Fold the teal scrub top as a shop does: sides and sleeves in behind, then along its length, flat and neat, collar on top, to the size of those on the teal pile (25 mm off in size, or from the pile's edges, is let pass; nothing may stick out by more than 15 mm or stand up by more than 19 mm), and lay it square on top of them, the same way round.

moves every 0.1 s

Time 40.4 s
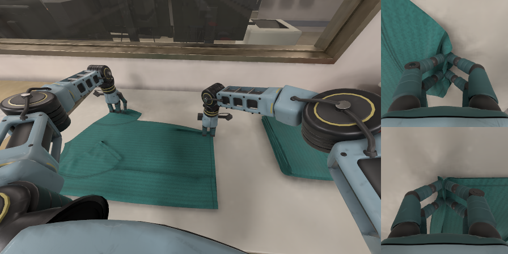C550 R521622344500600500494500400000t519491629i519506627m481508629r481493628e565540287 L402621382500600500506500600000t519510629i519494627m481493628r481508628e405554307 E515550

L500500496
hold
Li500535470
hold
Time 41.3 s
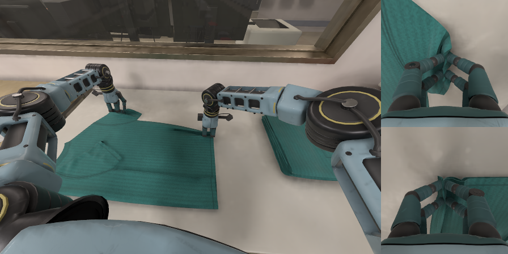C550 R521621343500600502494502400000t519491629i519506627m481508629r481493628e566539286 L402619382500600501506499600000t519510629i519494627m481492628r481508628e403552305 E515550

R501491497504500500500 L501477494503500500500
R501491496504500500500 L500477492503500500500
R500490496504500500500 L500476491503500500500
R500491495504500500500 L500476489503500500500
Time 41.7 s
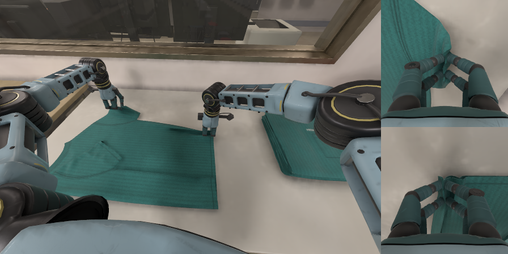C550 R521618343500600506494506400000t519491629i519506627m481508629r481493628e568535285 L402612380500600504506496600000t519510629i519494627m481492628r481508628e398550301 E515550

R500490495505500500500 L500475486503500499500
R501490495505500500500 L499475484503500499500
R501490494505500500500 L499474481503500500500
R501490493505500500500e502485495 L499475479504500500500
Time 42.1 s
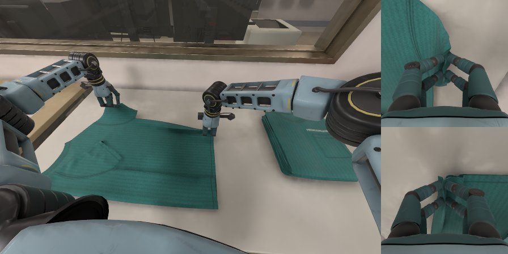C550 R521615342501599511494511401000t519491629i519506627m481508629r481493628e570531284 L401604376501600508506492599000t519510629i519494627m481492628r481508628e392548295 E515550

R500490492505500500500e502485495 L499475477504500500500
R500490491505500500500 L499476475504500499500
R500490491505500500500 L499478472503500499500
R500491491505500500500 L499480470503500500500
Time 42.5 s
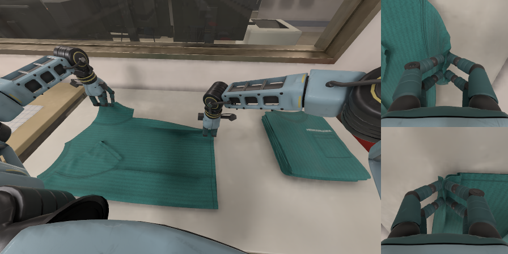C550 R521612340501599516494516402000t519491629i519506627m481508629r481493628e571526282 L401597370501599513506487599000t519510629i519494627m481493628r481508628e386547286 E515550

R500492490506500499500 L498481468503500500500
R500493489506500499500 L498483466504500500500
R500494488506500499500 L498485464504500499500
R500494488506500500500 L498487463504500499500
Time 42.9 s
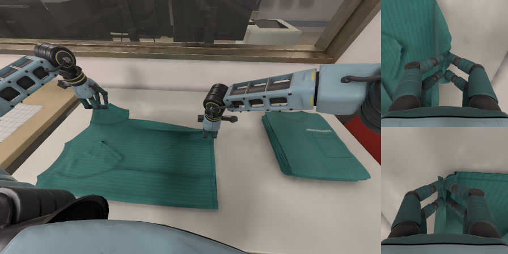C550 R520610337502597524494524403000t519491629i519506627m481508629r481493628e572521280 L400591358501598518506482598000t519510629i519494627m481493628r481508628e380548275 E515550

R500495488506500500500 L498490462503500499500
R500496488506500500500 L498493462503500500500
R500497488505500500500 L498496461503500500500e493512462
R500498488505500500500 L497498461504500500500e494514460
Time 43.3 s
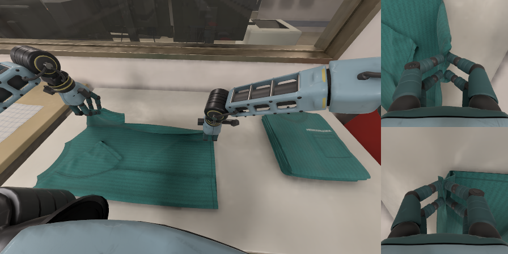C550 R520608333502595530495530405000t519491629i519506627m481508629r481493628e573517278 L399588347501598522506478597000t519510629i519494627m481493628r481508628e377551263 E515550

R500499488506500500500 L498501461504500499500
R500501488506500500500 L498504462504500499500
R500502488506500499500 L498507463503500499500
R500503489506500499500 L498509464503500499500r500462468
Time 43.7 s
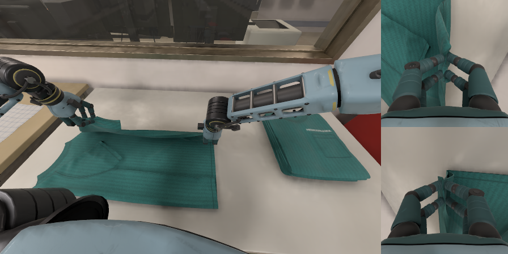C550 R520609330502593536495536407000t519491629i519506627m481508629r481493628e572514276 L398589335501596527506473596000t519510629i519494627m481493628r481508628e376556249 E515550

R500503489506500500500 L498511466503500499500e505513459
R500504489505500500500 L498513467503500500500e507513459
R500505490505500500500e491493496 L499515470504500500500i500535471e510513461
R500506491505500500500 L499517471503500500500e511511462
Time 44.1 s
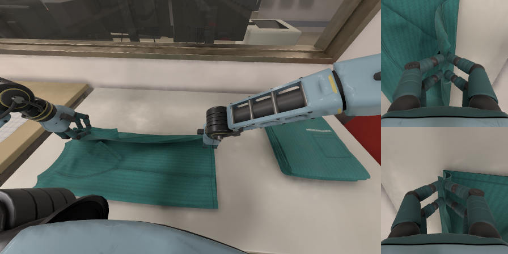C550 R520610327502591542495542409000t519491629i519506627m481508629r481493628e570511275 L398594324502595531505469595000t519510629i519494627m481493628r481508628e378560236 E515550

R500507491505500500500 L499519474504501499500e513510463
R500506492506500500500 L499520476503501499500e514510466
R500507493506500500500 L499521479503500500500
R500508494505500500500 L499521481503500500500
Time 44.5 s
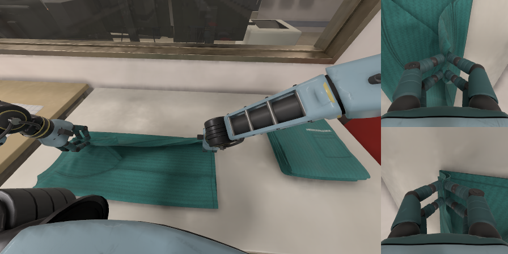C550 R520612325503588547495547412000t519491629i519506627m481508629r481493628e567510275 L397600317502594534506465594000t519510629i519494627m481493628r481508628e382563224 E515550

R500508495505500500500 L499522484503500500500
R501508495505500499500 L500522486504500500500
R500508495505500499500 L500521489e510498479
R500508496504500500500 L500521490503500500500e508490483
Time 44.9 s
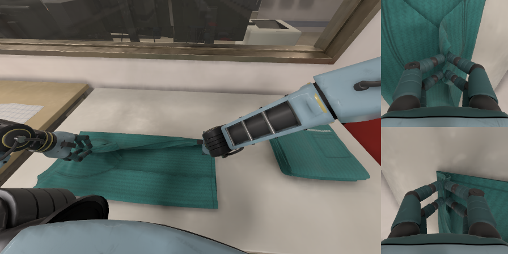C550 R519615324503585552495552415000t519491629i519506627m481508629r481493628e565511276 L397608313502592538506462592000t519510629i519494627m481493628r481508628e386564216 E515550

R500507497504500500500 L500520492503500500500e505483487
R501507498504500500500 L500520494503500499500e503481490
R501507498504500500500 L500519495503500500500e502483493
R501507498504500500500 L500517496e500486496
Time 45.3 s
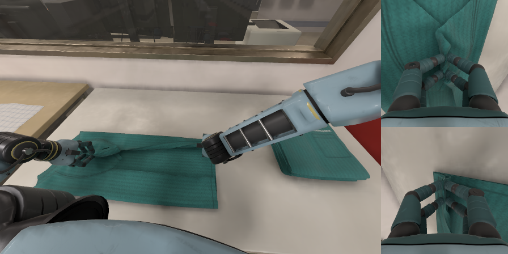C550 R519617324503583555495555417000t519491629i519506627m481508629r481493628e564512277 L397614311502591540506460591000t519510629i519494627m481493628r481508628e388559212 E515550

L501512497502500500500e500490499
L501506498e500495499
hold
hold
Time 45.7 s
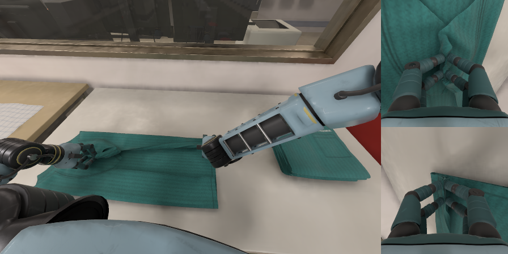C550 R519618323503582557495557418000t519491629i519506627m481508629r481493628e563513278 L397617310503591542506458591000t519510629i519494627m481493628r481508628e388556212 E515550

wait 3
L500500500
L500500501
hold
L500499500
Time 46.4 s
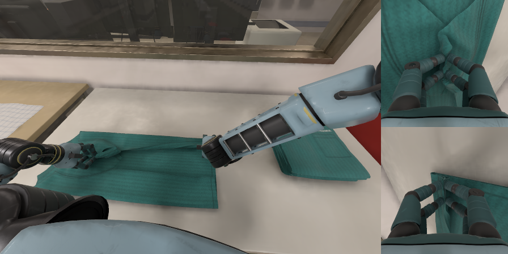C550 R519618323503582557495557418000t519491629i519506627m481508629r481493628e563513278 L396618311503591542506458591000t519510629i519494627m481493628r481508628e387556212 E515550

hold
hold
R500499498497500500500t500525484i500467473m500464471r500535472 L501499498498500500500t500474483i500533474m500536471r500464471
R500499498495500500500t500522487i500470478m500468476r500531477e498495497 L501499498495500500500t500476486i500530478m500532476r500468476e494491508
R501499497492500500500t500517491i500477486m500474484r500525485 L501498497493500501500t500482491i500523486m500526484r500474484e491488512
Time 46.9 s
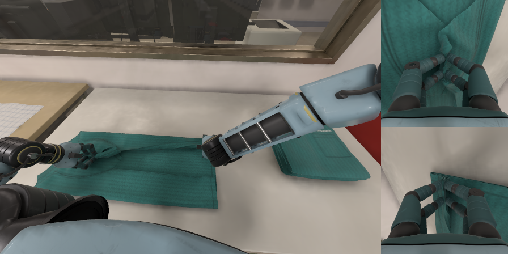C550 R519618323503583555495555417000t519491629i519506627m481508629r481493628e563513277 L396617311503591540505460591000t519510629i519494627m481493628r481508628e387555213 E515550

R501498498492500501500t500514493i500481489m500478487r500521488 L501498497493500501500t500484492i500520489m500522487r500478487
R501498497491500501500t500510496i500487494m500484492r500515493 L501498497493500501500t500489495i500514494m500516492r500484492
R500498497491500501500t500499500i500501500m500499499r500500499 L502498497493500500500t500500499i500499501m500501499r500498499
R500498497491500500500t500492502i500511503m500509502r500490502e502498501 L501499497492500500500t500507501i500489503m500491502r500509502
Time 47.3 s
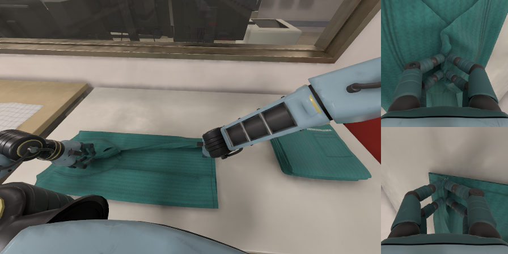C550 R519617322503588547495547412000t519490629i519506628m481508629r481493628e564511276 L397616310502594533506467594000t519510629i519494628m481492629r481508629e384551217 E515550

R500498497491500501500t500490502i500514503m500512502r500487503 L501499497492500500500t500510502i500485504m500487503r500513503e493497515
R500498497491500501500t500488502i500516503m500514502r500485503 L501499497492500501500t500511502i500484503m500486502r500514502
R501498497491500501500t500493501i500510502m500509501r500491502 L501499497492500501500
R501498497491500500500t500496500r500495500 L501498497492500501500t500504500
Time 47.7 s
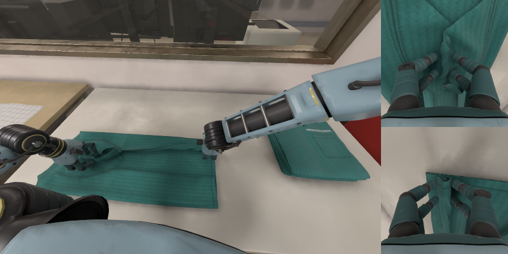C550 R519618321502593538494538408027t519478631i519521631m481521631r481479631e566512277 L397617309502597524506476597026t519521631i519479631m481479631r481521631e382551221 E515550

R501498497491500500500t500496500i500504500m500505500r500495500 L501498497492500501500t500504500i500495500m500495500r500505500
R500498497492500501500 L501498497493500501500i500497500
R500499497491500501500t500495500i500505500m500505500r500495500 L501499497493500500500t500505500i500495500m500495500r500505500
R500499497491500501500i500504500 L501499497492500500500
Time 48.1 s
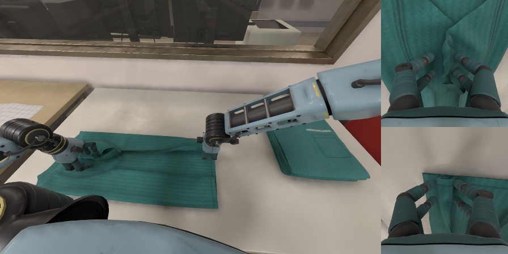C550 R519618321502595530494530405033t519475631i519525631m481525631r481475631e569514277 L397617308501599517506483598034t519525631i519475631m481475631r481525631e380550225 E515550

R500499497492500501500 L501499497493500500500
R500499498494500500500 L501498498494500501500i500499500
R501499498497500500500
R501499499
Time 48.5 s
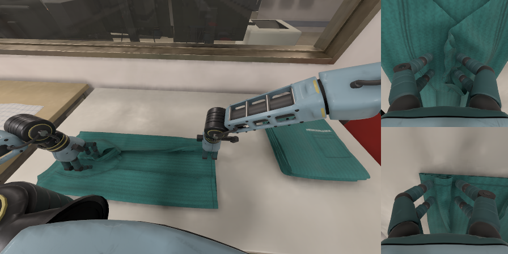C550 R519617320501598521494521402040t519472631i519528631m481528631r481472631e571517278 L397617307500600509506491599040t519528631i519472631m481472631r481528631e379550229 E515550

L500499499500500500500
hold
hold
L501500499
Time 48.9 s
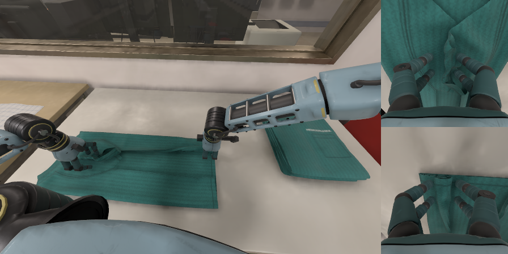C550 R519617320501598521494521402040t519472631i519528631m481528631r481472631e571517278 L397617307501600508506491599040t519528631i519472631m481472631r481528631e379550229 E515550

R500500500496500500500 L501500499497500500500
R500501501489500501500 L502500500491500501500
R500501503482500501500 L502500501486500501500
R500502504477500501500 L503501502482500501500e491501539
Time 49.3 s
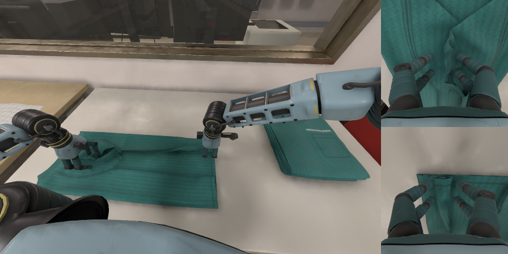C550 R519618321501600509494509401040t519472631i519528631m481528631r481472631e573521280 L397617307500600499506501600040t519528631i519472631m481472631r481528631e378549234 E515550

R499502504475500502500 L502501501481500501500
R499502503475500502500 L502501500480500501500
R499502498479500502500 L502500497483500501500
R499501492 L501500491
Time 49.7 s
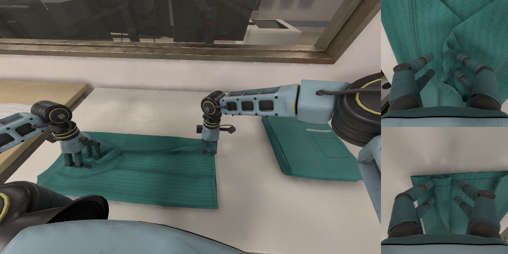C550 R519618320499598482494482402040t519472631i519528631m481528631r481472631e572531284 L398618307499598478506522597040t519528631i519472631m481472631r481528631e376549246 E515550

R499500486494500501500 L500499485494500501500
R499499483 L500499481
R500499483 L500499479
R500500483 L500500480499500500500
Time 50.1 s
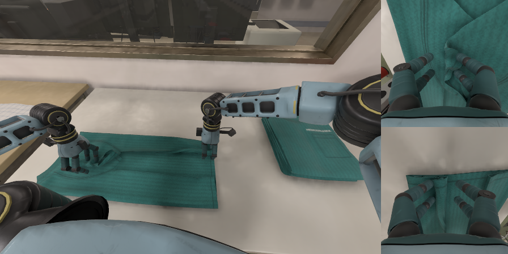C550 R518619316499598479494479402040t519472631i519528631m481528631r481472631e573532284 L397617301499597475506525597040t519528631i519472631m481472631r481528631e376549244 E515550

R500500483 L499500481
R499500483 L499500481498500500500e502501486
R499500483 L499499480
R499500483e501492497 L500499480
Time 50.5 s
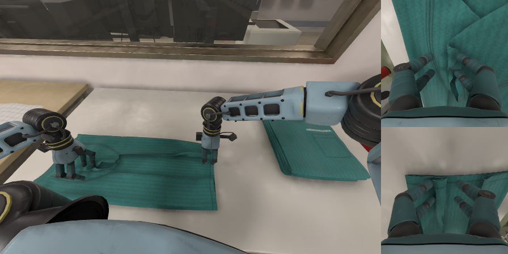C550 R518618311499598479494479402040t519472631i519528631m481528631r481472631e574530283 L397617296499596474506526596040t519528631i519472631m481472631r481528631e377548239 E515550

R500500483 L499499480499500500500
R500499483 L499500480r500500501
R500500482 L499500480498500500500
R500500483 L500499480
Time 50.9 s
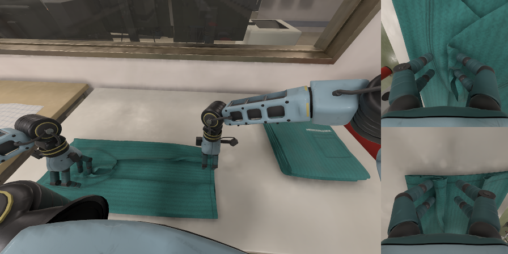C550 R518619305499598479494479402040t519472631i519528631m481528631r481472631e575527282 L396617289499596473506528596040t519528631i519472631m481472631r481528632e378547233 E515550

R500500483 L500499480
R500499483 L500499480
R500494483 L500494483499500500500t499499501e505498484
R501485485502500500500 L500484487r500499499e505500486
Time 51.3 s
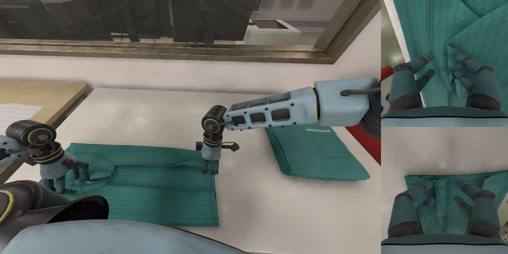C550 R517618300499598479494479402040t519472631i519528631m481528631r481472631e576526281 L396617283499596472506528596040t518528631i519472631m481472631r481528632e380546227 E515550

R502477488503500500500 L501475491e505501490
R502472489504500500500 L502470493e505497492
R503470489504500500500 L503467494t501500499e504492492
R503468489504500499500 L503466495r500501500e504485494
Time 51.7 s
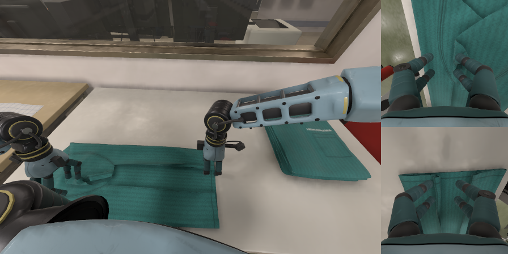C550 R518609297499599484494484401040t519472631i519528631m481528631r481472631e579519277 L397607281498596471506529596039t518527631i519472631m481472631r481527631e381545223 E515550

R502474491503500499500 L502471496e503484496
R501484494 Lt500501500e502488499
L501492498
hold
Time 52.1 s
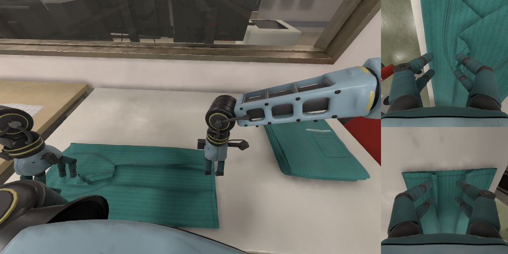C550 R518604296499599486494486401040t519472631i519528631m481528631r481472631e580514274 L397602281499596471506529596040t519528631i519472631m481472631r481528631e382541222 E515550

hold
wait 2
L500499499
R498507503499500501500 L501506507
R494520509497500501500 L502519521
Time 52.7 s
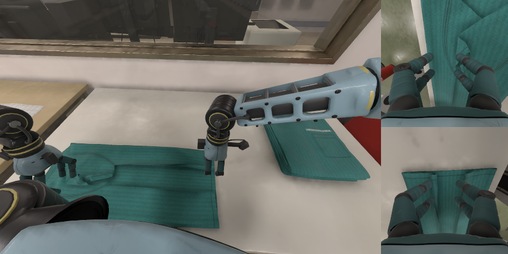C550 R518604296499599486494486401040t519472631i519528631m481528631r481472631e580515275 L397602281499596471506529596040t519528631i519472631m481472631r481528631e382541223 E515550

R491530515496500501500 L502530530
R491533517495500500500 L502535533
R493529514496500500500 L502532525
R497522507497500500500 L502524514
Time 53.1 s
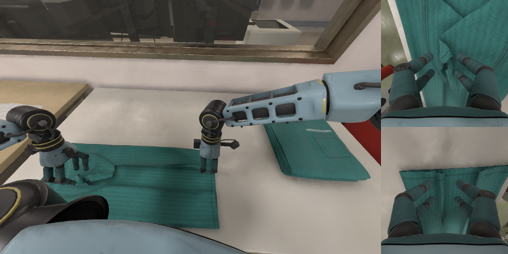C550 R515614300499598480494480402040t519472631i519528631m481528631r481472631e575523280 L398612291499595470506530595040t519528631i519472631m481472631r481528631e378542235 E515550

R499514500 L502516501500500501500
R500508494 L501508491498500501500
R500503490 L500503485496500501500e501501497
R500501488 L499499482495500500500
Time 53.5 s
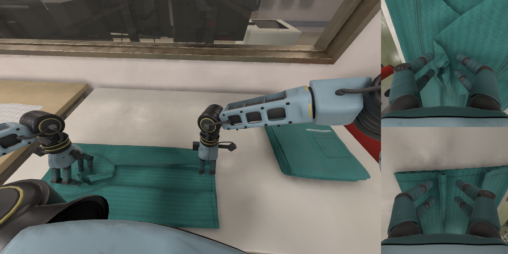C550 R515618300499598479494479402040t519472631i519528631m481528631r481472631e574525282 L398616290498595468505532595040t519528631i519472631m481472631r481528631e377542237 E515550

R500500487 L499498481495500500500
R500499486 L498498481495500500500
R500499486 L498498481495500500500
R500499486 L498499481495500500500
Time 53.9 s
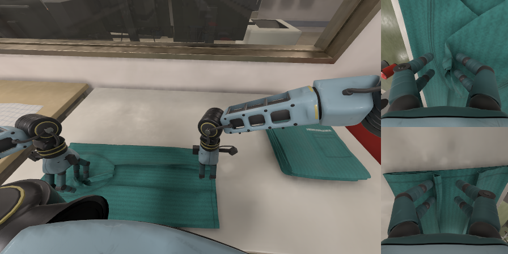C550 R515617296499598479494479402040t519472631i519528631m481528631r481472631e575523281 L397615284498593463506537593040t519528631i519472631m481472631r481528631e378540234 E515550

R500500487 L499498481495500501500
R500500486 L499498481495500501500
R500500486 L499498480495500501500
R500499486 L498499480495500500500e503498493
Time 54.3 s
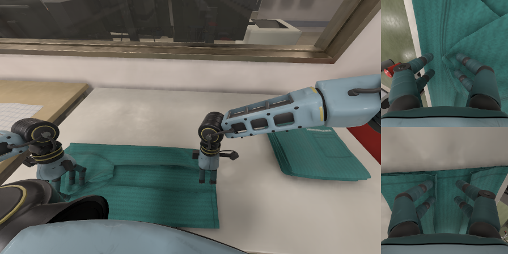C550 R514617292499598479494479402040t519472631i519528631m481528631r481472631e575522280 L396615278497591458505542591040t519528631i519472631m481472631r481528631e379539232 E515550

R500499486 L498499481495500500500e502498491
R499500486 L498499481495500500500e503498494
R500500486 L499499481494500500500e502496493
R500500486 L499498481494500501500
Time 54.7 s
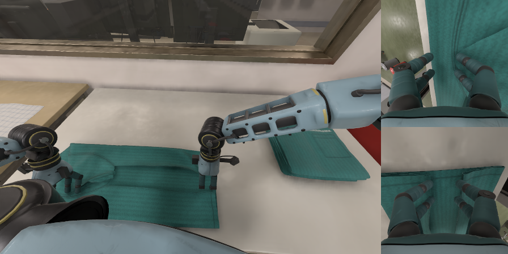C550 R514618288499598479494479402040t519472631i519528631m481528631r481472631e575521280 L396615272497588453505547588040t519528631i519472631m481472631r481528631e380538229 E515550

R500499486 L499498481495500501500
R500500486 L498498481495500501500
R500496486 L500494482496500500500
R500488485 L503487484e507486491
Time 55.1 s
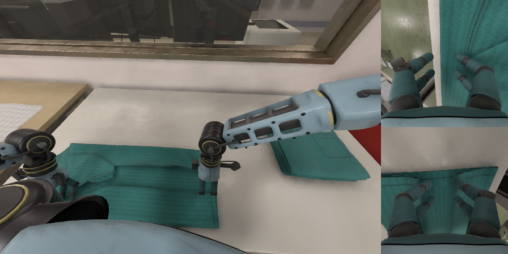C550 R514618284499598479494479402040t519472631i519528631m481528631r481472631e575520279 L395615266497585448505552585040t519528631i519472631m481472631r481528631e381536227 E515550

R501479484502500500500 L509477493501500500500e508485490
R503471483504500500500 L515467504505500500500
R506468482507500500500 L522460517510500499500
R507468481508500500500 L527457528514500499500
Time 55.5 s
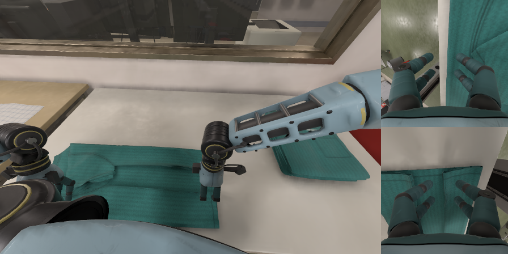C550 R514610279499599483494483402040t519472631i519528631m481528631r481472631e578513275 L399606267497587452505548587040t519528631i519472631m481472631r481528631e384533223 E515550

R506475484507500499500 L525463529513500499500
R504484490 L517477520509500499500
R502493495502500500500 L508489510
hold
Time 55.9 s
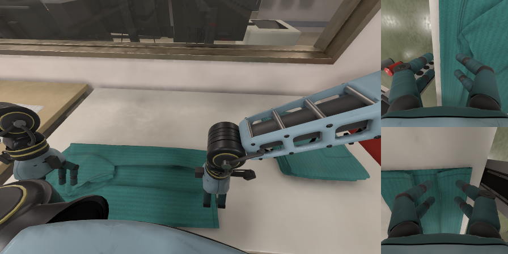C550 R516603275499599489494489401040t519472631i519528631m481528631r481472631e579508270 L405597274497592462505538592040t519528631i519472631m481472631r481528631e383534224 E515550

hold
hold
hold
hold
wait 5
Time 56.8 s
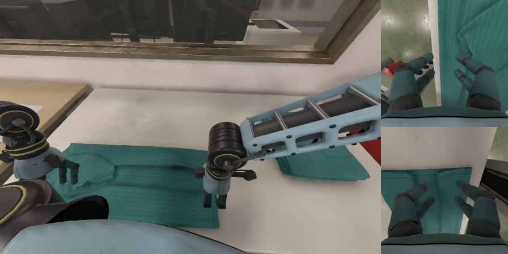C550 R516603275499599490494490401040t519472631i519528631m481528631r481472631e580508269 L405596275498593462506538592040t519528631i519472631m481472631r481528631e383534224 E515550

B497501499
B488505494
B474510488
B461515483
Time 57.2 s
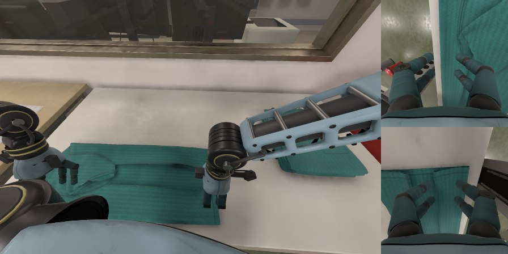C550 R515603274499599489494489401040t519472631i519528631m481528631r481472631e579507268 L404596274498592462505538592040t519528631i519472631m481472631r481528631e382534221 E515550

B451519479
B445522476
B442523474
B444522474
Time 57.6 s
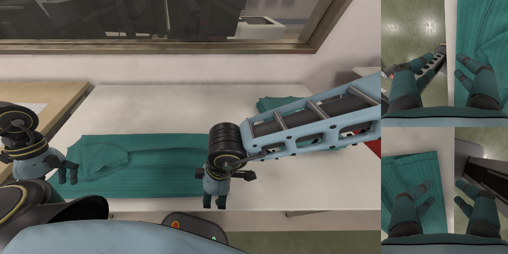C550 R516603275499599490494490401040t519472631i519528631m481528631r481472631e580507269 L405596275498593462506538592040t519528631i519472631m481472631r481528631e383534223 E515550

B449520477
B457517481
B467513485
B480508491
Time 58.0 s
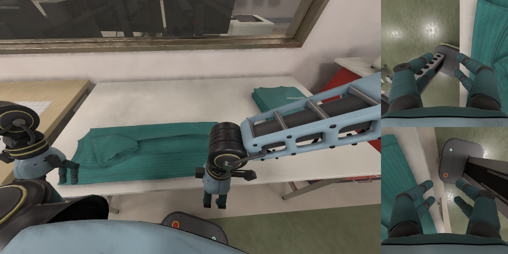C550 R516603275499599490494490401040t519472631i519528631m481528631r481472631e581508270 L405597275498593463506537593040t519528631i519472631m481472631r481528631e384534225 E515550

hold
hold
hold
hold
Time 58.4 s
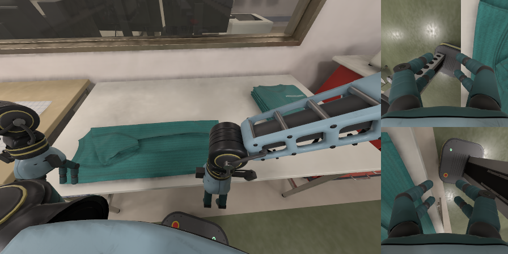C550 R516603275499599489494489401040t519472631i519528631m481528631r481472631e580507269 L405596275498593462506538592040t519528631i519472631m481472631r481528631e383534223 E515550

hold
R501499501500503500500 L502499508501503499500
R504500507500505500500 L505499519501505499500
R507500512501508500500 L508499530502508499500e488498534
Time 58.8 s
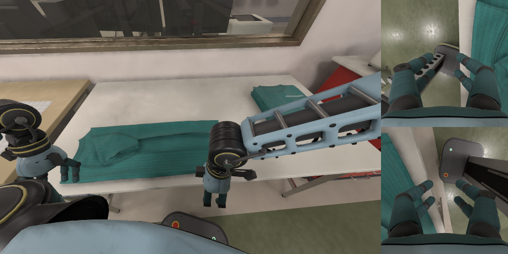C550 R516603276499599490491490401040t519472631i519528631m481528631r481472631e580508270 L406596277498593463508537592040t519528631i519472631m481472631r481528631e382535227 E515550

R507500513501509499500 L510499535502509498500e488498539
R508499514501510499500 L512499538503510498500
R508499514501511499500 L514500540503511497500
R508499515501512499500 L516500542503512497500
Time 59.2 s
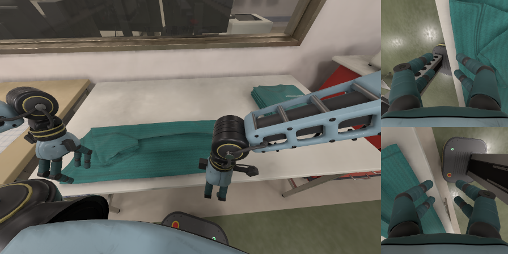C550 R518603281499600490481490402040t519472631i519528631m481528631r481472631e582508269 L409596289496594465519535592040t519528631i519472631m481472631r481528631e378535240 E515550

R508500516501513499500 L518500544503513497500
R509500517501514499500 L521500545504514497500
R509500517501515499500 L524501546504514497500
R509501516501515500500 L527501545504515497500
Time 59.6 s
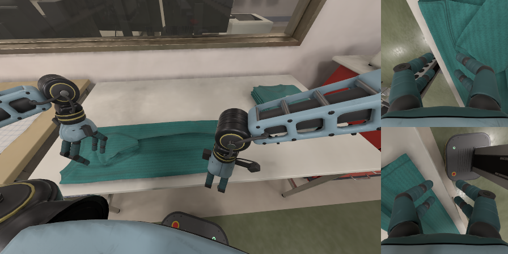C550 R521603286498600491466491406040t519472631i519528631m481528631r481472631e583508268 L415597304494595469533532589040t519528631i519472631m481472631r481528631e376541257 E515550

R509501516501515499500 L530501546504515497500
R509501515501516499500 L533502545504516497500
R510501516502516499500 L536503545505516497500
R509502515502517499500 L539503543505516497500
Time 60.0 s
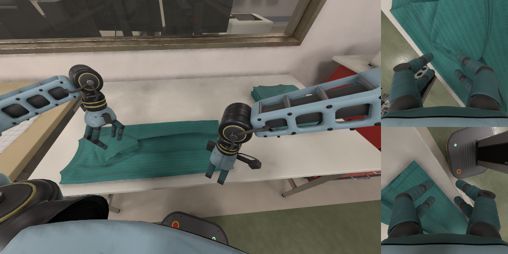C550 R524604291498600493450493414040t519472631i519528631m481528631r481472631e583508267 L425597319492596473549527583040t519528631i519472631m481472631r481528631e380549275 E515550

R509502515502517499500 L543503541505517496500e526521550
R509502514501517499500 L546504540505517496500e530518548
R509502513501517499500 L549504538505517496500
R509503512501517499500 L552505536505517497500
